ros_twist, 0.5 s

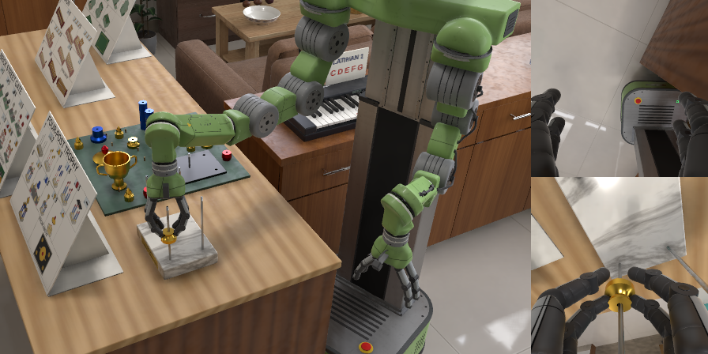R 657 -226 885, 15 17 -97, -73 68 0, 19, tips 18 -18 146, 18 17 147, -18 18 147, -18 -18 147. L 384 252 795, 0 0 -100, 0 -100 0, 126, tips 18 74 147, 18 -74 147, -18 -74 147, -18 74 147. Base. Camera 1532 731 1956, -65 -49 -58, -63 78 4

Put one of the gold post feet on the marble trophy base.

right_twist: {linear: {x: 0.000, y: 0.000, z: -0.113}, angular: {x: 0.00, y: 0.00, z: 0.00}}
right_gripper: {position: 0.019}
right_thumb: {thumb_x: 0.000, thumb_y: 0.000, thumb_z: 0.000}
right_index: {index_x: 0.000, index_y: 0.000, index_z: 0.000}
right_middle: {middle_x: 0.000, middle_y: -0.002, middle_z: -0.001}
right_ring: {ring_x: 0.000, ring_y: 0.000, ring_z: 0.000}
left_twist: {linear: {x: 0.000, y: 0.000, z: 0.000}, angular: {x: 0.00, y: 0.00, z: 0.00}}
left_gripper: {position: 0.126}
left_thumb: {thumb_x: 0.000, thumb_y: 0.000, thumb_z: 0.000}
left_index: {index_x: 0.000, index_y: 0.000, index_z: 0.000}
left_middle: {middle_x: 0.000, middle_y: 0.000, middle_z: 0.000}
left_ring: {ring_x: 0.000, ring_y: 0.000, ring_z: 0.000}
cmd_vel: {linear: {x: 0.000, y: 0.000}, angular: {z: 0.000}}
